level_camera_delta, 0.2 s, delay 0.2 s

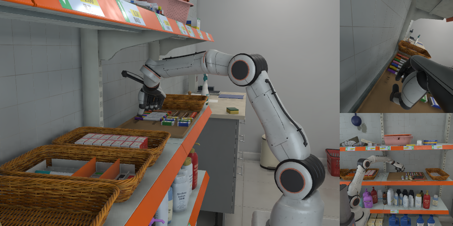R -126 311 1518, -26 95 19, 20 -14 97, 3, tips 24 49 155, 26 85 157, 9 62 105, -14 57 94, -30 55 85. Base. Camera 357, 0 19 98, 100 -1 0

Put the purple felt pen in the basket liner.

R521517572507501499500t500500500i500500500m500500500r500500500l500501499
